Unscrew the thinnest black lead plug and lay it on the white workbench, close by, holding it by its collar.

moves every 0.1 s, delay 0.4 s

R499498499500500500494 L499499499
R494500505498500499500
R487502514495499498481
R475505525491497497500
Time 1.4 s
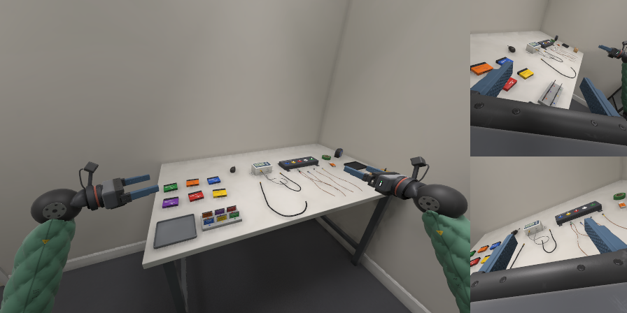C524 R619572387470507595595514529110e649662252 L433573363577508564564486425110e374670256

R465508536488496496487
R459510541486496496500
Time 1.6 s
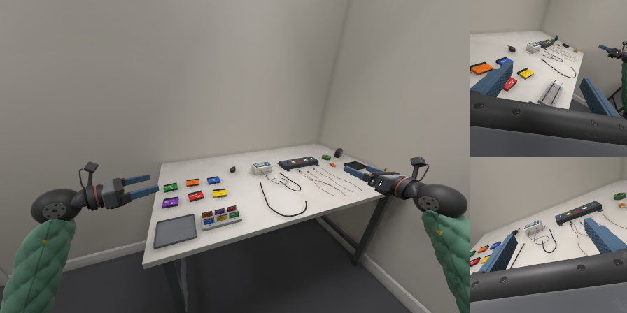C524 R618572388470508595595514528107e649662253 L433573363577508564564486425110e374670256

R456511542485497495487
R455511541485497495500
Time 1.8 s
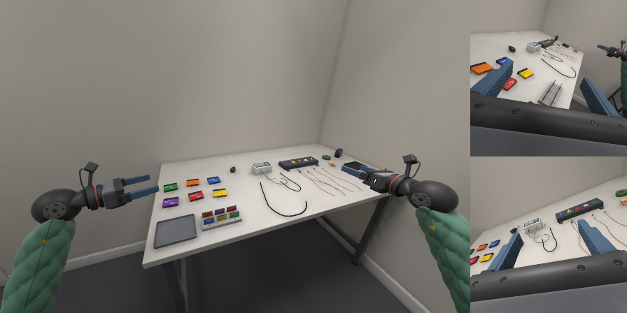C524 R614574393469514594595514529091e653658259 L433573363577509564564486425110e374670256

R456512538486497495500
R458511535487497496487
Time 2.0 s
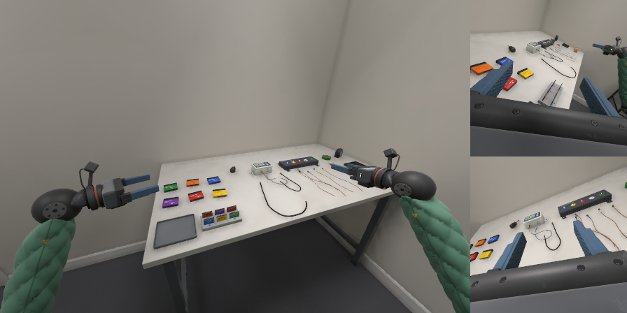C524 R606576401467524591594514531078e658651268 L433573363577509564564486425110e374670256

R460511533488497496500e504462551
R463510532489497496487e508455546
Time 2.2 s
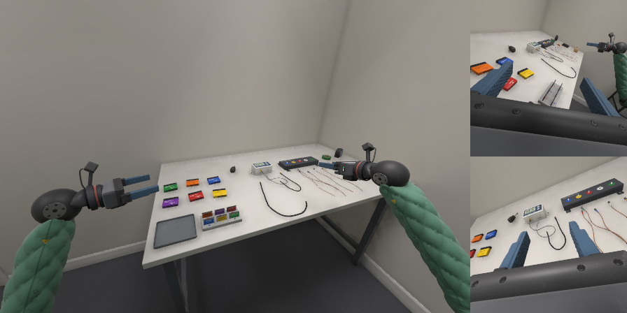C524 R597579410466535587594514531065e662642280 L433573363577509564564486425110e374670256

R465511530490497496500e499464545
R467511528491497497500e483484546
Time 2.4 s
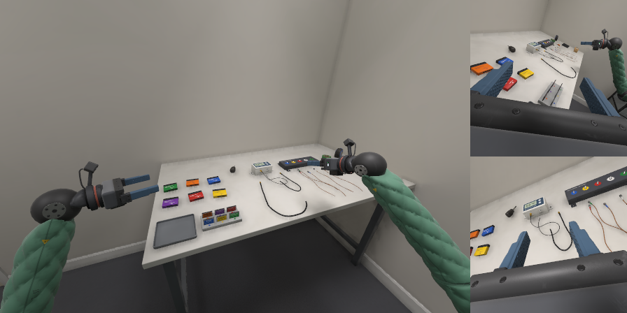C524 R590581416466542584594514531055e663638285 L433573363577509564564486425110e374670256

R464513529490497497487
R461516533490498497500
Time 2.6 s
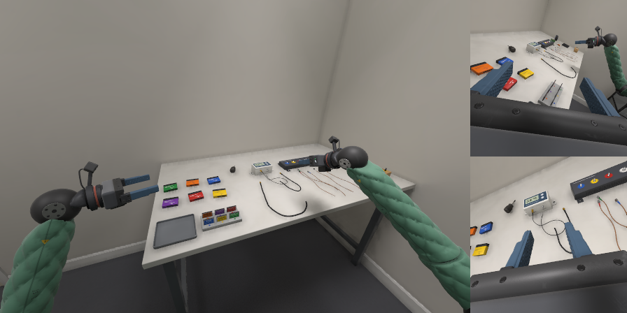C524 R580585424465551579594514532038e665625299 L433573363577509564564486425110e374670255

R457519537489498496497
R457523537489498496500
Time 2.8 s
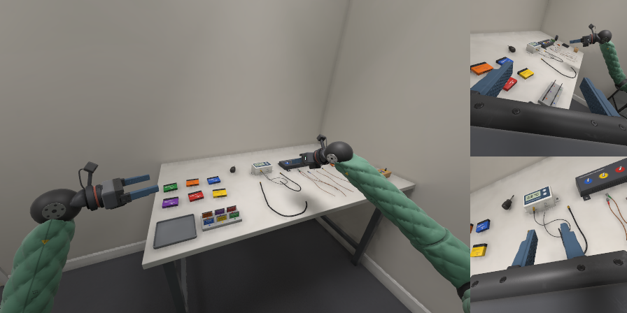C524 R574587430465557574593514533039e663621308 L433573362577509564564486425110e374670255

R462524533490498497500
R468525528492499497500
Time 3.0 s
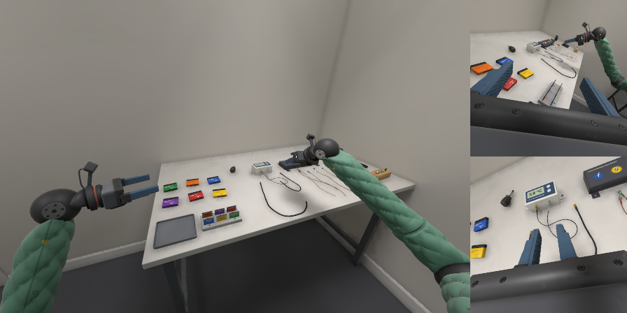C524 R567591437466563570593514533026e656621318 L433573362577509564564486425110e374670255

R477523522494499498500 L500498498
R486518515497499498500
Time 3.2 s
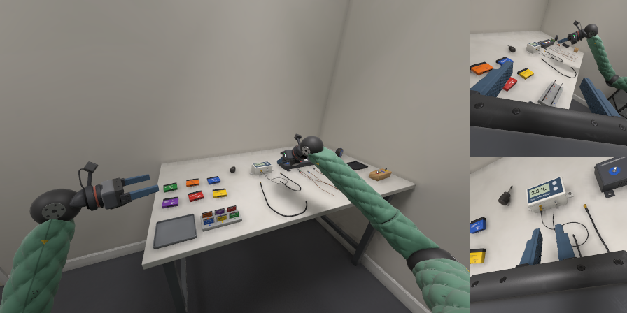C524 R558596445467570564593514533022e647622328 L433573362577509564564486425110e374669255

R491514509498500499500
R496506503
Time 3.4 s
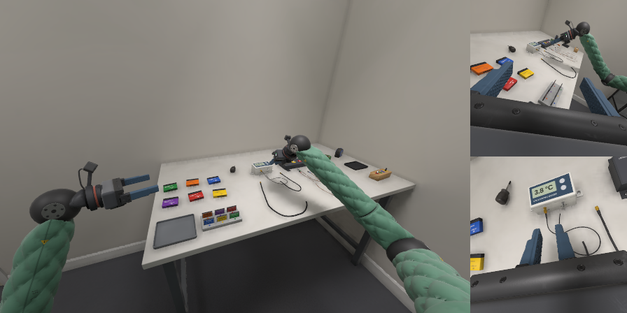C524 R551602451468574559593514533022e639623335 L434573362577509564564486425110e374669255

R498501500500500500500
hold
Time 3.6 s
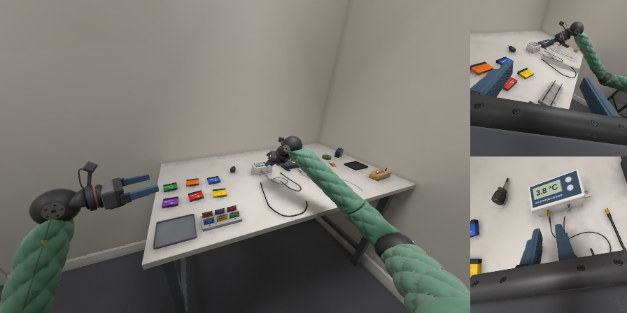C524 R548606455468576556593514534022e635624338 L434573362577509564564486425110e374669255

L499499498
hold
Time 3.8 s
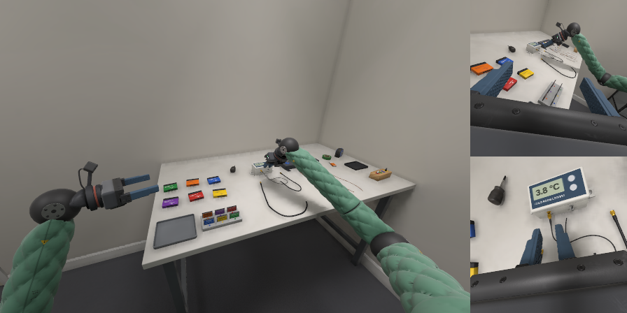C524 R547608456469577556593514533022e634624338 L434573362577509564564486425110e374669255

hold
R500496498
R500495498
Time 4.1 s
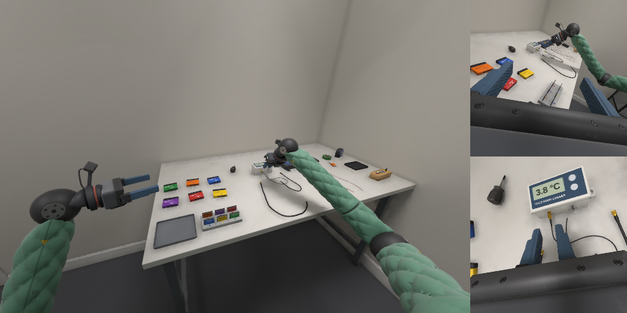C524 R547608456469577556593514534022e634624338 L434573362577508564564486425110e374669255

hold
hold
hold
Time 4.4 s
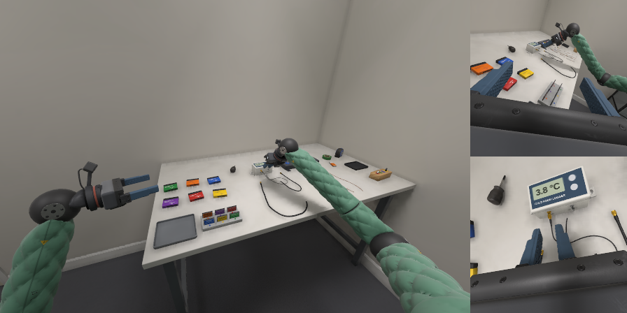C524 R547608456469577556593514534022e634624338 L434573362577509564564486425110e374669255

Re499498502
Re508486503
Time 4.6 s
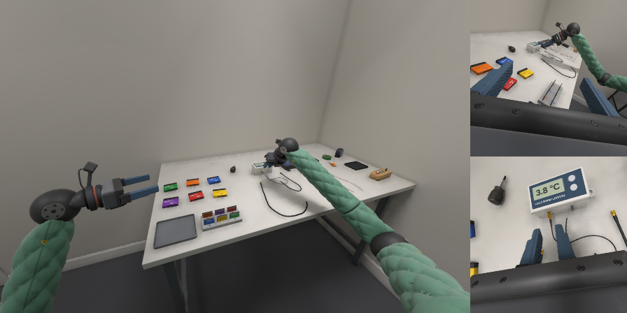C524 R547607456469577556593514534022e634624338 L434573362577508564564486425110e374669255

Re517475503
Re519471502
Re518470502
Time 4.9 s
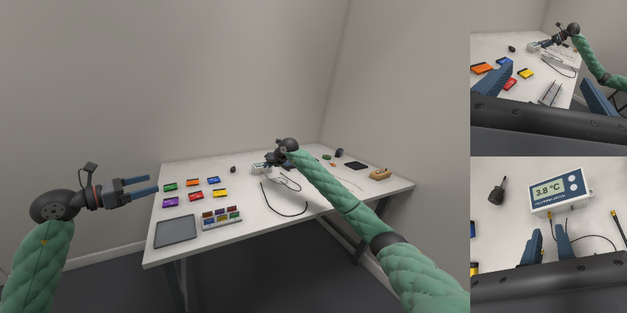C524 R547608456469577556593514534022e634624338 L434573362577509564564486425110e374669255

Re515470503
Re514471503
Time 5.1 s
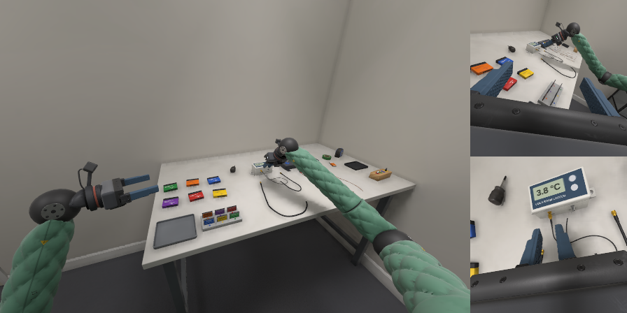C524 R547607456469577556593514533022e638618338 L434573362577508564564486425110e374669255

Re512472503
Re510473503
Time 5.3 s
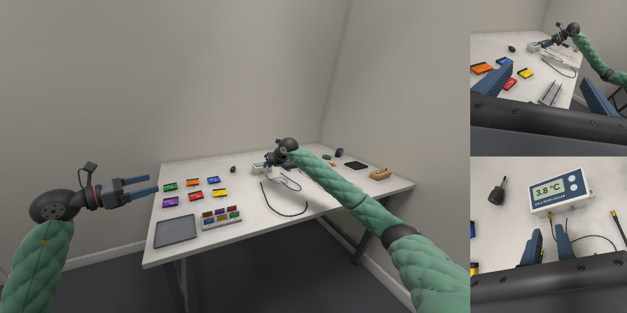C524 R547608456469577556593514533022e643612338 L434573362577508564564486425110e374669255

Re508474503
Re507474503
